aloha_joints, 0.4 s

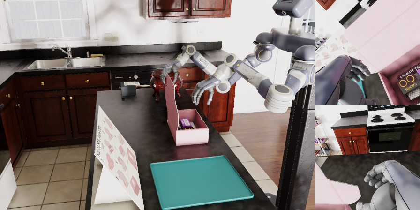R joints 19 51 -3 79 37 -86 24, 645 -220 237, 15 65 -75, 97 -22 0, 45, tips 15 16 124, 21 77 125, 4 76 126, -13 77 121, -27 80 109. L joints 38 83 -76 107 47 -87 63, 537 120 227, 12 1 -99, -99 -1 -12, 50, tips 15 -14 125, 21 -80 125, 4 -78 125, -13 -80 121, -28 -81 109. Torso joints 674. Base. Camera 903 1427 750, -10 -92 -37, -99 12 -2
[0.657, 1.446, -1.319, 1.861, 0.812, -1.525, 1.108, 0.52, 0.015, -0.014, 0.125, 0.021, -0.080, 0.125, 0.004, -0.078, 0.125, -0.013, -0.080, 0.121, -0.028, -0.081, 0.109, 0.329, 0.888, -0.046, 1.383, 0.640, -1.508, 0.413, 0.47, 0.015, 0.016, 0.124, 0.021, 0.077, 0.125, 0.004, 0.076, 0.126, -0.013, 0.077, 0.121, -0.027, 0.080, 0.109, 0.674, 0.000, 0.000, 0.000]

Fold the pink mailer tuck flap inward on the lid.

[0.412, 1.610, -1.233, 1.674, 0.818, -1.584, 1.145, 0.45, 0.015, -0.019, 0.124, 0.021, -0.077, 0.125, 0.004, -0.077, 0.125, -0.013, -0.078, 0.121, -0.028, -0.080, 0.109, 0.340, 0.881, -0.044, 1.357, 0.675, -1.463, 0.431, 0.47, 0.015, 0.016, 0.124, 0.021, 0.077, 0.125, 0.004, 0.077, 0.125, -0.013, 0.078, 0.121, -0.027, 0.080, 0.109, 0.677, 0.000, 0.000, 0.000]
